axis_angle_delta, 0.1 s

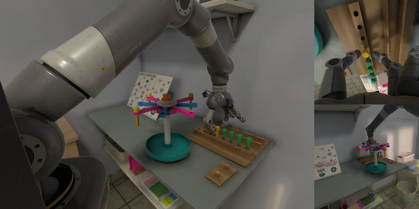R 476 -543 86, 1 -6 -100, 29 -95 6, 31, tips 0 -28 176, 30 122 159, 0 26 178, -30 123 159. Base. Camera -177 -198 444, 94 -9 -33, -11 -99 -4

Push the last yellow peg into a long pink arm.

position: 0.0 0.0 0.0; gripper: 2.9; thumb: 0.0 0.2 0.0; index: 0.0 0.3 -0.3; middle: 0.0 -0.2 0.0; ring: 0.0 0.2 -0.2
base: 0.0 0.0 0.0
